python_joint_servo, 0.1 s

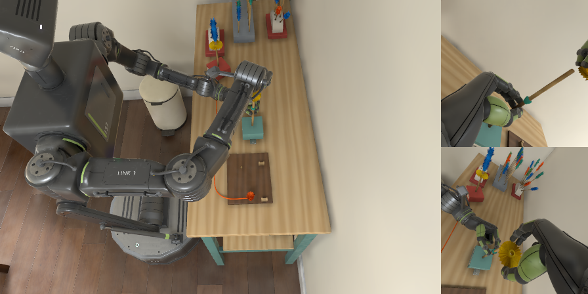R joints 92 9 -85 73 97 -59 -12, 524 106 279, 0 0 -100, 29 96 0, 51, tips 15 13 125, 24 79 126, 6 79 126, -10 41 61, -22 40 55. L joints 5 33 -26 94 -13 6 134, 528 143 128, 41 -91 -3, -91 -41 0, 4, tips 15 -37 124, 24 -56 126, 6 -55 125, -10 -42 56, -22 -42 51. Torso joints 455. Base. Camera 471 -515 1056, -6 48 -87, 100 -2 -8
right.servo_j([1.610, 0.165, -1.490, 1.269, 1.700, -1.027, -0.203])
right.gripper.move(0.051)
right.move_thumb(0.015, 0.013, 0.125)
right.move_index(0.024, 0.079, 0.126)
right.move_middle(0.006, 0.079, 0.126)
right.move_ring(-0.010, 0.041, 0.061)
right.move_little(-0.022, 0.040, 0.055)
left.servo_j([0.084, 0.575, -0.450, 1.645, -0.230, 0.112, 2.334])
left.gripper.move(0.004)
left.move_thumb(0.015, -0.037, 0.124)
left.move_index(0.024, -0.056, 0.126)
left.move_middle(0.006, -0.055, 0.125)
left.move_ring(-0.010, -0.042, 0.056)
left.move_little(-0.022, -0.042, 0.051)
torso.move(0.455)
base.move(0.000, 0.000, 0.000)

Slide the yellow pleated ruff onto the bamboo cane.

right.servo_j([1.606, 0.101, -1.494, 1.199, 1.709, -1.026, -0.228])
right.gripper.move(0.036)
right.move_thumb(0.016, 0.018, 0.124)
right.move_index(0.023, 0.076, 0.125)
right.move_middle(0.006, 0.076, 0.125)
right.move_ring(-0.010, 0.041, 0.060)
right.move_little(-0.021, 0.040, 0.055)
left.servo_j([0.084, 0.575, -0.450, 1.647, -0.230, 0.110, 2.334])
left.gripper.move(0.001)
left.move_thumb(0.016, -0.045, 0.122)
left.move_index(0.023, -0.052, 0.124)
left.move_middle(0.006, -0.052, 0.124)
